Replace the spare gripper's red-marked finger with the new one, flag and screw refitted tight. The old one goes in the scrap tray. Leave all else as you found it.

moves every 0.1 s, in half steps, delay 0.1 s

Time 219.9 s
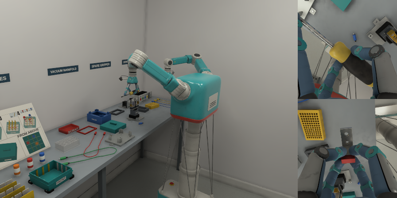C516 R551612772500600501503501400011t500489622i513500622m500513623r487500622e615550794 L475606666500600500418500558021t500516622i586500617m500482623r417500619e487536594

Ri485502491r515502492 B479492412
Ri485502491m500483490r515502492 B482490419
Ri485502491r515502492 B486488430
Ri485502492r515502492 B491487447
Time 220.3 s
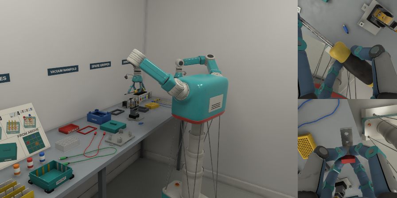C516 R576612771500600501486501401011t500489622i513500622m500513623r487500622e644550782 L483606680500600500429500571021t500516622i586500617m500482623r417500619e483536607

Ri485502492r515502492 L499498498 B497485464
R496498500i485502492r515502492 B502484473
Ri485502491r515502492 B505483473
Ri484502491r515502492 B508483466
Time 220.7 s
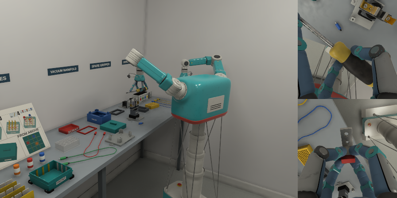C516 R587612772500600501476501403011t500489622i513500622m500513623r487500622e658550774 L486606689500600500437500577021t500516622i586500617m500482623r417500619e480536617

Ri484502491r515502492 B510481459
Ri485502491r515502492 B511480455
R501498502i485502491r515502492 B512479450
Ri485502491r515502492 B513477446
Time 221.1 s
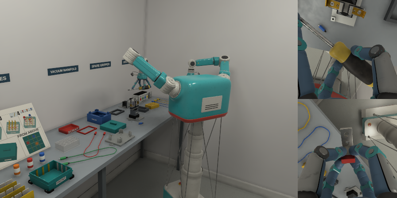C516 R605612774500600501460501408011t500489622i513500622m500513623r487500622e673550765 L492606711500600500451500587021t500516622i586500617m500482623r417500619e473536639

Ri485502491r515502492 B514475448
Ri485502491r515502492 B513473451
Ri485502491r515502492 B512471456
Ri485502491r515502492 B511469464
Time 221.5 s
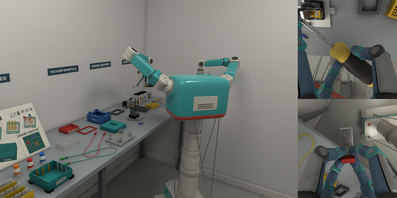C516 R627612775500600501441501419011t500489622i513500622m500513623r487500622e692550751 L502606738500600500471500596021t500516622i586500617m500482623r417500619e468536671

Ri485502492r515502492 B509467476
Ri485502492r515502492 B506466488
Ri485503491r515503492 B504464502
R497494495i484503491r515503492 L498496492
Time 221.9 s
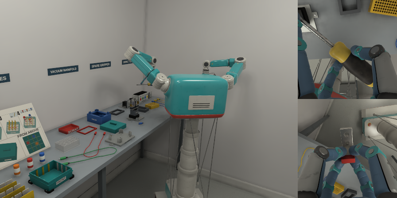C516 R637612775500600500433501426011t500489622i513500622m500513623r487500622e701550741 L509606751500600500481500598021t500516622i586500617m500482623r417500619e469536692

Ri484503491r515503492
Ri485503491r515503492
Ri485503491r515503492
Ri484503492r515503492
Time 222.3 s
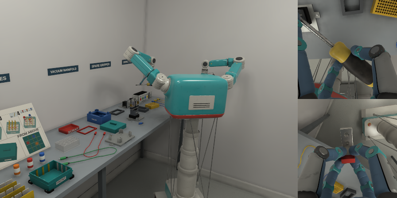C516 R635612775500600501434501425011t500489622i513500622m500513623r487500622e699550744 L507606749500600500480500598021t500516622i586500617m500482623r417500619e468536690

Ri485503492r515503492
Ri485503492r515503492
Rt500507496i484503491r515503492
Ri484503491r515503492
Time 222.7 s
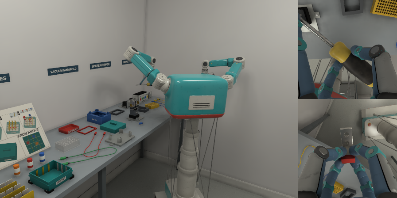C516 R635612775500600501434501425011t500489622i513500622m500513623r487500622e699550744 L507606749500600500480500598021t500516622i586500617m500482623r417500619e468536690

Ri484503491r515503492
Ri484503491r515503492 L505500502500498500500 B500500500
Ri484503491r515503492 L515506510500492500500
Rt500507497i484503491r515503492 L531514524500482500500
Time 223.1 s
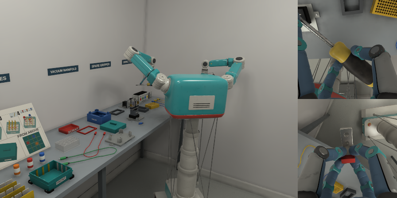C516 R635612775500600501434501425011t500489622i513500622m500513623r487500622e699550744 L508607749500600500478500598021t500516622i586500617m500482623r417500619e468536690

Ri484503491m500482490r515503492 L548524540500470500500
Ri484503491r515503492 L565534554501462502500
Rt500507496i484503491r515503492 L573540561501458502500
Ri484503491r515503492 L575540565502456499500
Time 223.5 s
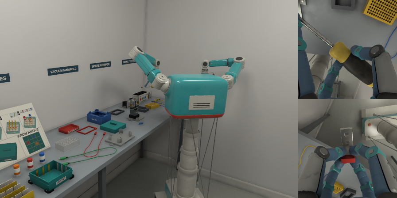C516 R635612775500600501434501425011t500489622i513500622m500513623r487500622e699550744 L519614759500600500456500590021t500516622i586500617m500482623r417500619e477536702

Ri484503491r515503492 L575540565502456499500
Ri484503491r515503492 L572544559502456499500e580524566
Ri484503491r515503492 L565552554502458499500
Ri484503491r515503492 L548566540501466502500
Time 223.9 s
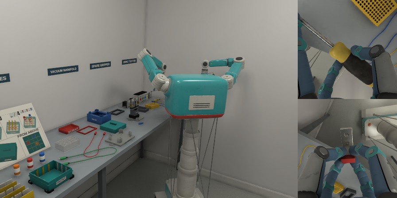C516 R635612775501600501434501425011t500489622i513500622m500513623r487500622e699550744 L535624773500600500429500571021t500516622i586500617m500482623r417500619e494540717

Ri484503491r515503492 L528582524
Ri484503491r515503492 L512592510502496499500
Ri484503491r515503492 L504592503
Ri484503491r515503492 L500580500
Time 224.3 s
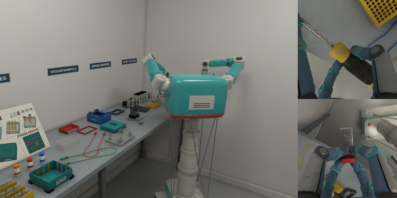C516 R635612775500600501434501425011t500489622i513500622m500513623r487500622e699550744 L541643778500600500421500562021t500516622i586500617m500482623r417500619e503551727

Ri484503491r515503492 L501556497
Ri484503491r515503492 L500530496
Ri484503491r515503492
Ri484503491r515503492 L499498498
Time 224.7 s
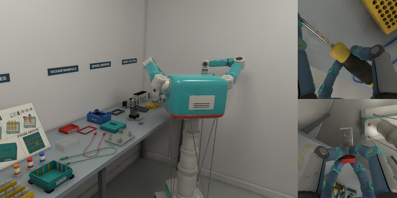C516 R635612775500600501434501425011t500489622i513500622m500513623r487500622e699550744 L541654778500600500422500562021t500516622i586500617m500482623r417500619e504558730

Ri484503491r515503492
Ri484503491r515503492
Ri484503491r515503492 L501500497
Ri484503491r515503492 L499508498
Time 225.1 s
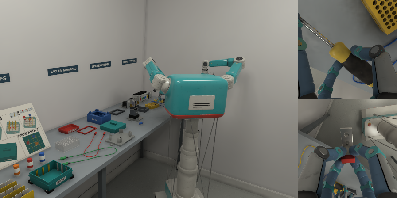C516 R635612775500600501434501425011t500489622i513500622m500513623r487500622e699550744 L541654778500600500422500562021t500516622i586500617m500482623r417500619e504559730

Ri484503491r515503492 L500522500
Ri484503491r515503492 L499540503
Ri484503491r515503492 L498550501
Ri484503491m500482489r515503492 L499550498
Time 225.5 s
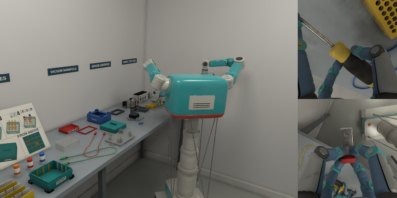C516 R635612775500600501434501425011t500489622i513500622m500513623r487500622e699550744 L541661778500600500422500562021t500516622i586500617m500482623r417500619e505562732

Ri484503491r515503493 L500542500
Ri484503491r515503493 L502530499
Ri484503491m500483490r515503492 L499516498
Ri484503491r515503492 L501508497t500475484i495500503m500537471r504500502
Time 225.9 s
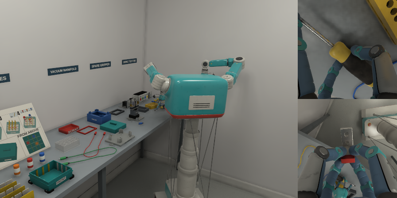C516 R635612775500600501434501425011t500489622i513500622m500513622r487500623e699550744 L541670779500600500422500562021t500516622i586500617m500482623r417500619e506569734

Ri484503491r515503492 L501502497
Ri484503491r515503492
Ri484503491r515503492
Ri484503491r515503492 Li495500503r505500502
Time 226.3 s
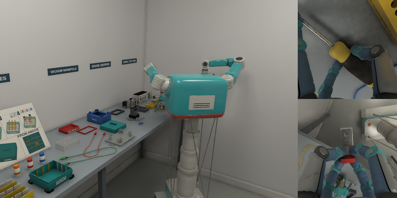C516 R635612775500600501434501425011t500489622i513500622m500513622r487500623e699550744 L541671778500600500422500562021t500516622i585500617m500482623r418500619e507570734

Ri484503491r515503492
Rt500506497i484503491r515503492 Lt500485492i497500502m500523487r502500501
Ri484503491r515503491 Lt500499499i501500500m500503499r500500501
Ri484503491r515503491 Lt500501500m500499500r501500501
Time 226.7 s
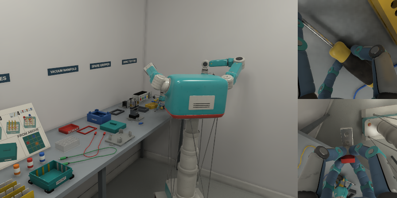C516 R635612775500600501434501425011t500489622i513500622m500513622r487500623e699550744 L541671778500600500422500562022t500517623i585500618m500482623r419500619e507570734

Ri484503491r515503492 Lt500502500m500498500r500500501
Ri484503491m500482490r515503492 Lt500503499m500497499
Ri484503491r515503492 Lt500507499i502500498m500494499r499500499
Ri484503491m500483490r515503492 Lt500513500i505500496m500488500r494500496
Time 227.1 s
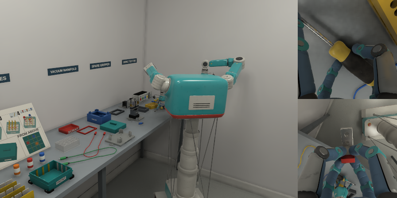C516 R635612775500600501434501425011t500489622i513500622m500513622r487500622e699550744 L541671778500600500422500562029t500520622i586500617m500478623r416500618e507570734

Ri484503491r515503492 Li508500494r492500494
Ri484503491r515503492 Li508500494r488500490
Ri484503491r515503492 Li506500495m500497500r492500493
Ri484503491r515503492 L500496500r495500496
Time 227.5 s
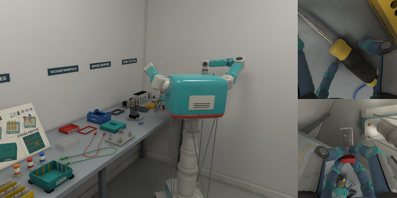C516 R635612775500600501434501425011t500489622i513500622m500513622r487500622e699550744 L541671778500600500422500562051t500532623i593500611m500468623r410500614e507570734

Ri484503491r515503492 L500490500r498500498
Ri484503491r515503492 L501476497i503500498r498500498
Ri484503491r515503492 L501460497r496500496
Ri484503491r515503492 L501444497i502500498
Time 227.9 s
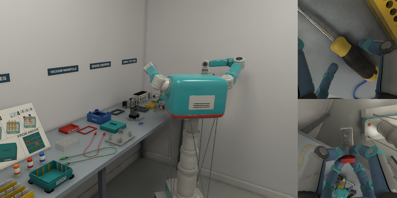C516 R635612775500600501434501425011t500489622i513500622m500513622r487500622e699550744 L541668778500600500422500562052t500533623i595500610m500467623r408500612e506569733

Ri484503491r515503492 L502428499
Ri484503491r515503492 L501414497
Ri484503491r515503492 L499404498
Ri484503491r515504492 L501398497
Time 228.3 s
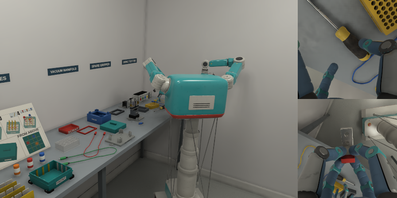C516 R635612775500600501434501425011t500489622i513500622m500513622r487500622e699550744 L541652778500600500422500562052t500533623i596500608m500467623r404500608e504559731

Ri484503491r515504492 L501398497
Ri484503491r515504492 L501400497e498446474
Ri484503491r515504492 L501408497
Ri484503491r515504492 L501422497
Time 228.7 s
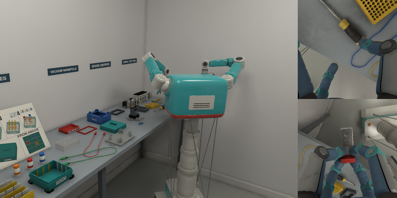C516 R635612775500600501434501425011t500489622i513500622m500513622r487500622e699550744 L541631779500600500422500562052t500533623i596500608m500467623r404500608e502547725

Ri484504491r515504492 L499446498
Ri484504491r515504492 L499470498
Ri484504491r515504492 L500486500
Ri484504491r515504492
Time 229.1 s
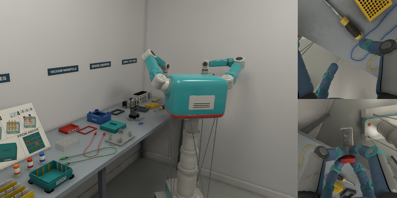C516 R635612775500600501434501425011t500489622i513500622m500513622r487500622e699550744 L541621778500600500422500562052t500533623i596500608m500467623r404500608e502542722

Ri484504491r515504492
Ri484504491r515504492
Ri484504491r515504492
Ri484504491r515504492 L501498497
Ri484504491r515504492 B494500507
Ri484504491r515504492 B482500521
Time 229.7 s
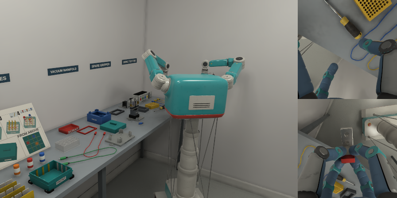C516 R635612775500600501434501425011t500489622i513500622m500513622r487500622e699550744 L541621779500600500422500562052t500533623i596500608m500467623r404500608e502542722

Ri484504491r515504492 L500494491 B468499537
R501492488i484504491r515504492 B457500549
R499494494i484504491r515504492 L500494491 B449501560
Ri484504491r515504492 L499498498 B444501572
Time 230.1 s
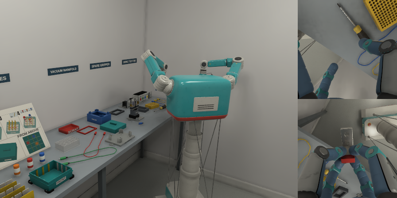C516 R629612767500600501441501419011t500489622i513500622m500513622r487500622e696550741 L535621761500600500416500555052t500533623i596500608m500467623r404500608e501541702

Ri484504491r515504492 B442502580
Ri484504491r515504492 L497498499 B444503583
Ri484504491r515504492 B450504582
R498498501i484504491r515504492 B458505576
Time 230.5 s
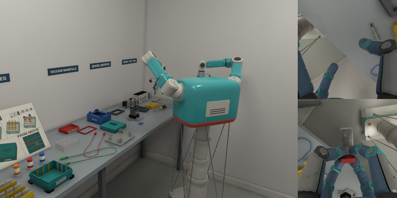C516 R620611748500600501454501411011t500489622i513500622m500513622r487500622e690550734 L528621728500600500409500541052t500533623i596500608m500467623r404500608e504542664

Ri484504491r515504492 B469506566
R499498503i484504491r515504492 B482507551
Ri484504491r515504492 L500498504 B493508536
R497500504i484504491r515504492 L498500505 B496508524
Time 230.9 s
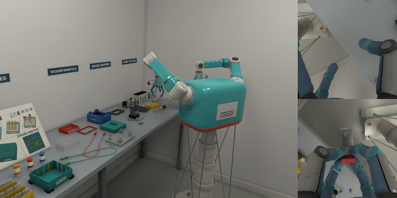C516 R612611738500600501466501406011t500489622i513500622m500513622r487500622e682550733 L523620706500600501404500529052t500533623i596500608m500467623r404500608e507542640

R501500502i484504491r515504492 B495508519
Ri484504491r515504492 B494509525
Ri484504491r515504492 B493510533
Ri484504491r515504492 B492511541
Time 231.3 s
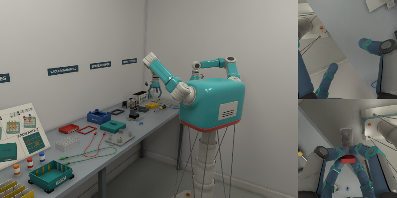C516 R605612738500600501472501404011t500489622i513500622m500513622r487500622e676550737 L518621701500600500403500523052t500533623i596500608m500467623r404500608e507542633

Ri484504491r515504492 B491512551
Ri484504491r515504492 B491513558
R499496498i484504491r515504492 L499498498 B490514565
Ri484504491r515504492 B489516570
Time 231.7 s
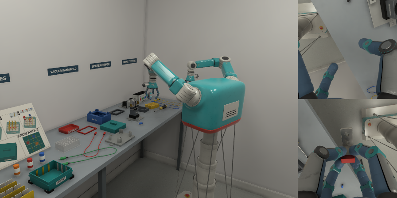C516 R593612735500600501484501401011t500489622i513500622m500513622r487500622e664550743 L511621688500600500401500511052t500533623i596500608m500467623r404500608e508542620

Ri484504491r515504492 B487518577
Ri484504491m501483490r515504492 L501498497 B487520584
Ri484504491m501483490r515504492 B487522592
R496498497i484504491m501483490r515504492 B486524595
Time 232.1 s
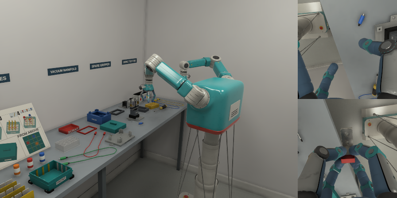C516 R575612729500600501502501400011t500489622i513500622m500513622r487500622e644550749 L504621667500600500400500494052t500533623i596500608m500467623r404500608e512542600

Ri484504491m501483490r515504492 B485527596
Ri484504491m501483490r515504492 L503496501 B486529604
Ri484504491m501483490r515504492 B486532608
R496498497500498500500i484504491m501483490r515504492 B487534609
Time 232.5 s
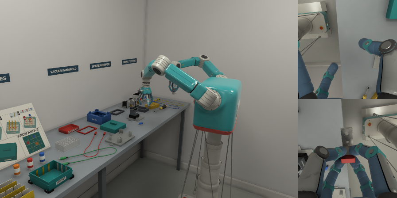C516 R556612716500600501523501403011t500489622i513500622m500513622r487500622e618550751 L499621641500600500404500472052t500533623i596500608m500467623r404500608e523542577

Ri484504491m501483490r515504492 L501498497 B488537610
Ri484504491m501483490r515504492 B490540608
Ri484504491m501483490r515504492 B492542607
Ri484504491m501483490r515504492 B495544605
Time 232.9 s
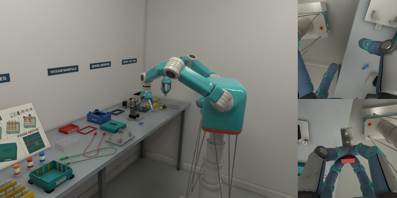C516 R538612698499600500547501412011t500489622i513500622m500513622r487500622e591550747 L501621611500600500414500450052t500533623i596500608m500467623r404500608e540542555

Ri484504491m501483490r515504492 B496546603
Ri484504491m501483490r515504492 B498549588
Ri484504491m501483490r515504492 B498551574
Ri484504491m501483490r515504492 L499496503 B499554559
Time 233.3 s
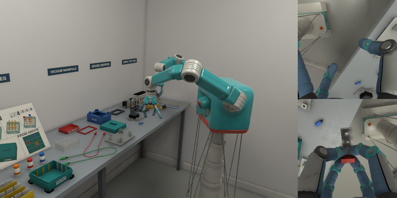C516 R521612674499600500569501427011t500489622i513500622m500513622r487500622e559550735 L509621580500600500430500428052t500533623i596500608m500467623r404500608e561542536

R500496504500502500500i484504491m501483490r515504492 B498557547
Ri484504491m501483490r515504492 B498559548
R504496503i484504491m501483490r515504492 B497560548
Ri484504491m501483490r515504492 B498561542
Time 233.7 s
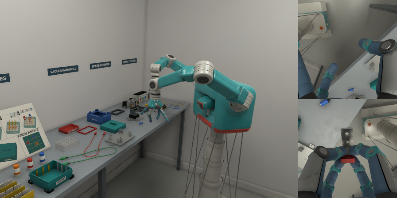C516 R514612659499600500578501438011t500489622i513500622m500513622r487500622e543550725 L516621565500600500442500419052t500533623i596500608m500467623r404500608e574542529

Ri484504491m501483490r515504492 B499563528
Ri484504491m501483490r515504492 L500496504 B500564519
Ri484504491m501483490r515504492 B501566497
Ri484504491m501483490r515504492 B502567488
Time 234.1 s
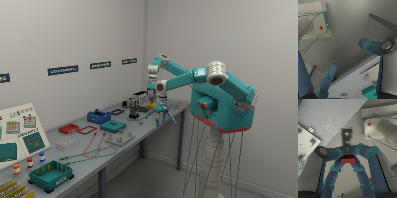C516 R510612645499600500586501448011t500489622i513500622m500513622r487500622e529550714 L523621551500600500453500412052t500533623i596500608m500467623r404500608e586542523

R505496506i484504491m501483490r515504492 B505567496
Ri484504491m501483490r515504492 B513567503
Ri484504491m501483490r515504492 B523567503
Ri484504491m501483490r515504492 B533567509
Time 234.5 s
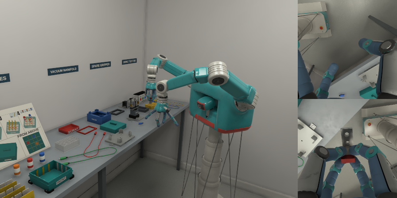C516 R507611640499600500587501451011t500489622i513500622m500513622r487500622e523550710 L523620548499600500455500411052t500533623i596500608m500467623r404500608e585542521

Ri484504491r515504492 B541567516
Ri484504491r515504492 B549567522
Ri484504491r515504492 B556568529
Ri484504491r515504492 L498500496 B562569535
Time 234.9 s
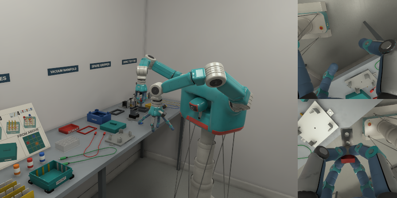C516 R488612621499600500592501460011t500489622i513500622m500513622r487500622e498550691 L514621530500600500465500406052t500533623i596500608m500467623r404500608e579542510

Ri484504491r515504492 B566569539
Ri484504491r515504492 B570570541
R501496497i484504491r515504492 B572571541
Ri484504491r515504492 B572572542
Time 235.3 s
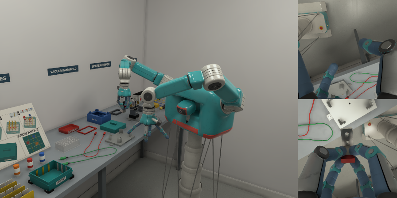C516 R463612584499600500597501477011t500489622i513500622m500513622r487500622e460550655 L504621499500600500481500402052t500533623i596500608m500467623r404500608e572542491

Ri484504491r515504492 B570573541
Ri484504491r515504492 B568574537
Ri484504491r515504492 B565575532
Ri484504491r515504492 B559576528
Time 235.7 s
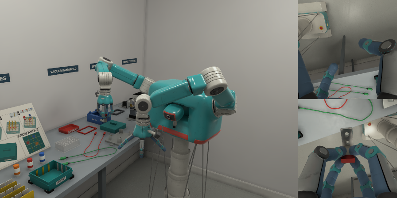C516 R443612540499600500600501495011t500489622i513500622m500513622r487500622e427550610 L499621464500600500500500400052t500533623i596500608m500467623r404500608e567542469

Ri484504491r515504492 B552577523
Ri484504491r515504492 B544578516
Ri484504491r515504492 B536579508
Ri484504491r515504492 B527580500
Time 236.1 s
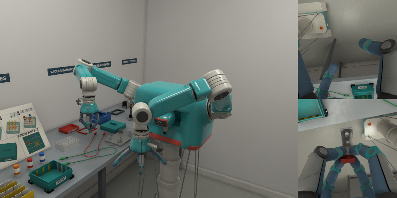C516 R432612504500600500600500509011t500489622i513500622m500513622r487500622e407550572 L498621437500600500514500401052t500533623i596500608m500467623r404500608e565542452

Ri484504491m501483491r515504492 B517580492
R504496507i484504491m501483491r515504492 B506581484
Ri484504491m501483491r515504492
Ri484504491m501482490r515504492
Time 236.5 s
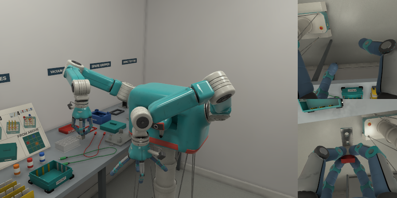C516 R429612492499600500599500513011t500489622i513500622m500513623r487500622e401550559 L497621427500600500518500402052t500533623i596500608m500467623r404500608e564541444

Ri484504491m501482490r515504492
R503498492i484504491m501483490r515504492
Ri484504491m501483490r515504491
Ri484504491m501483490r515504492
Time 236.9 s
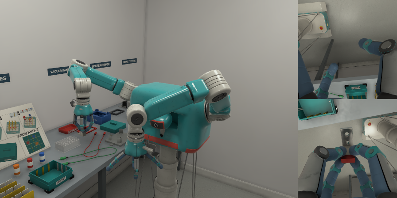C516 R429612495499600499599501511011t500489622i513500622m500513623r487500622e402550561 L497621429500600500516500401052t500533623i596500608m500467623r404500608e563542445

Ri484504491m501483490r515504491
R499494512i484504491m501483490r515504492
Ri484504491m501483490r515504492 L502494508
R504496498i484504491m501483490r515504492 L505498497 B501500500
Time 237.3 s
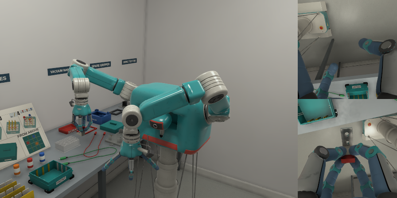C516 R426612501500600500600500505011t500489622i513500622m500513623r487500622e404550569 L490621432500600500510500401052t500533623i596500608m500467623r404500608e558542443

R497500499i484504491m501483490r515504492
R482502518500504500500i484504491m501483491r515504492 L489502501502502499500
R483504536500506500500i484504491m501483490r515504491 L499496507500500500500
R489498549500508500500i484504491m501483490r515504492 L516494505
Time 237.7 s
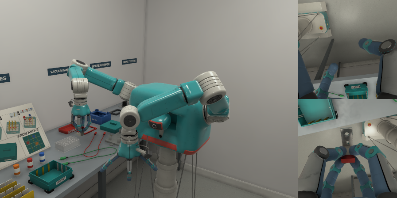C516 R424613501500600500600500504011t500489622i513500622m500513623r487500622e403550570 L488621430500600501510500400052t500533623i596500608m500467623r404500608e557542442

R471506565500512500500i484504491m501483490r515504492 L505494502
R451514582500514500500i484504491m501483490r515504492 L492498502
R449514592500516500500i484504491m501483490r515504492 L495498503500502500500
R455512596502516499500i484504491m501483490r515504492
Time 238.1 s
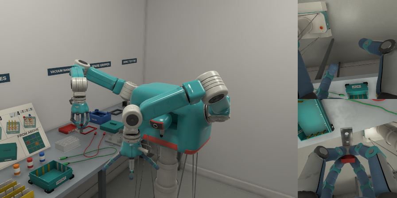C516 R418614515499600500600501496011t500489622i513500622m500513623r487500622e402553585 L490621431500600500511500401052t500533623i596500608m500467623r404500608e558542442

R457512595503516501500i484504491m501483490r515504492
R452514593501516502500i484504491m501483490r515504492
R450514594500516500500i484504491m501483490r515504492 L500498500
R453512595500516500500i484504491m501483490r515504492
